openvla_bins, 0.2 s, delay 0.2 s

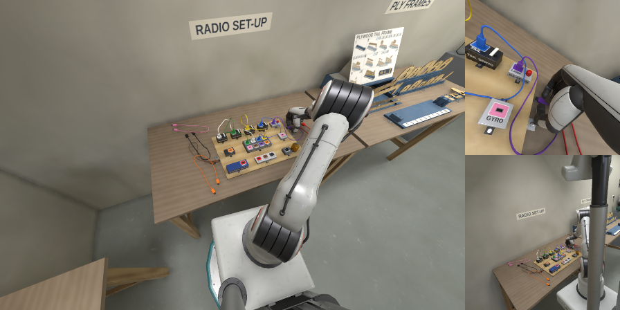R 371 -174 1007, -3 59 81, -17 -80 58, 8, tips 25 45 155, 25 88 157, 8 61 105, -14 57 93, -31 56 85. Base. Camera 715, 0 -58 -81

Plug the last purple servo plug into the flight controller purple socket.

128 128 128 128 128 128 7 128 131 128 129 125 127 128 128 128 128 128 128 128 128 128 128 128 128
